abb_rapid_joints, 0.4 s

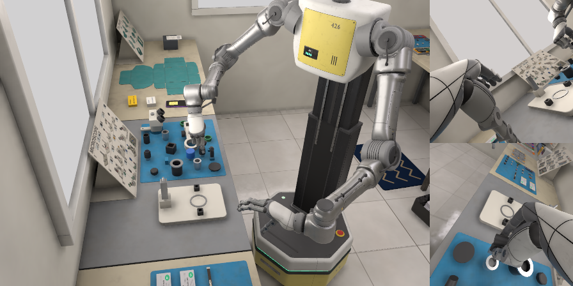R joints 5 47 -27 112 55 -61 -11, 490 -296 896, -14 1 -99, 69 71 -9, 5, tips 16 35 134, 18 64 135, 7 49 68, -11 46 60. L joints 25 23 -8 63 112 -62 -92, 672 156 927, 30 -68 -67, -27 61 -74, 104, tips 9 10 133, 25 -112 135, 6 -113 135, -11 -113 131. Torso joints 917. Base. Camera 1396 696 1891, -57 -57 -59, -71 70 1
T_ROB_R: MoveAbsJ [5.5,46.9,-26.8,111.7,55.4,-61.1,-11.2], vmax, fine, tool0;
T_ROB_R: g_MoveTo 4.7;
T_ROB_R: Set_thumb [16.1,35.4,133.9];
T_ROB_R: Set_index [17.6,63.9,135.1];
T_ROB_R: Set_middle [7.1,48.7,67.6];
T_ROB_R: Set_ring [-10.8,46.3,59.8];
T_ROB_L: MoveAbsJ [24.9,22.9,-7.7,63.2,112.1,-62.5,-92.0], vmax, fine, tool0;
T_ROB_L: g_MoveTo 103.7;
T_ROB_L: Set_thumb [8.8,10.0,133.1];
T_ROB_L: Set_index [24.9,-112.4,134.9];
T_ROB_L: Set_middle [6.5,-112.6,135.3];
T_ROB_L: Set_ring [-11.4,-113.3,131.3];
Set_torso [917.2];
Set_base [0.0,0.0,0.0];

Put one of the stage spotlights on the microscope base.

T_ROB_R: MoveAbsJ [5.1,38.7,-24.9,111.1,39.5,-64.9,7.7], vmax, fine, tool0;
T_ROB_R: g_MoveTo 0.0;
T_ROB_R: Set_thumb [18.1,53.3,127.9];
T_ROB_R: Set_index [19.8,48.5,128.9];
T_ROB_R: Set_middle [7.0,48.5,68.1];
T_ROB_R: Set_ring [-10.8,45.8,60.6];
T_ROB_L: MoveAbsJ [24.9,22.9,-7.7,63.0,112.1,-62.5,-92.1], vmax, fine, tool0;
T_ROB_L: Set_thumb [8.8,9.9,133.1];
T_ROB_L: Set_middle [6.5,-112.5,135.3];
